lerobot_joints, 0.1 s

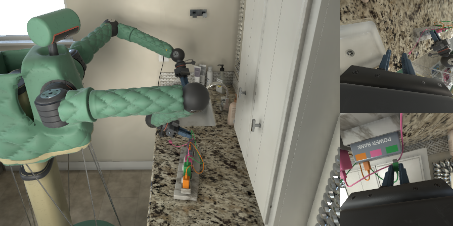R joints 97 12 -131 123 -154 104 -39, 668 -7 138, 88 -26 -41, 28 96 0, 15. L joints 110 70 -122 110 -60 49 -13, 723 352 249, 14 -58 -80, -64 -68 37, 30. Torso joints 824. Base. Camera 372 -1354 1074, 12 86 -50, 99 -15 -2
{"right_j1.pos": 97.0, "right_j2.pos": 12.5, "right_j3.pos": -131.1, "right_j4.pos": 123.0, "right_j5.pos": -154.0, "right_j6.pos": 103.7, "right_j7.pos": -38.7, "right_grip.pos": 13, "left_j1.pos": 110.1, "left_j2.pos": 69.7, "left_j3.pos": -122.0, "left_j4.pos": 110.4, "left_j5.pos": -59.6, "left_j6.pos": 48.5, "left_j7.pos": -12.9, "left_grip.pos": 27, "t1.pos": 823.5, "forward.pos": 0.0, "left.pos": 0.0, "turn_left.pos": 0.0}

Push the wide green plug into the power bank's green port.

{"right_j1.pos": 97.0, "right_j2.pos": 12.3, "right_j3.pos": -131.3, "right_j4.pos": 122.8, "right_j5.pos": -153.9, "right_j6.pos": 103.1, "right_j7.pos": -39.2, "right_grip.pos": 0, "left_j1.pos": 110.1, "left_j2.pos": 69.8, "left_j3.pos": -122.0, "left_j4.pos": 110.4, "left_j5.pos": -59.6, "left_j6.pos": 48.5, "left_j7.pos": -13.0, "left_grip.pos": 27, "t1.pos": 823.5, "forward.pos": 0.0, "left.pos": 0.0, "turn_left.pos": 0.0}
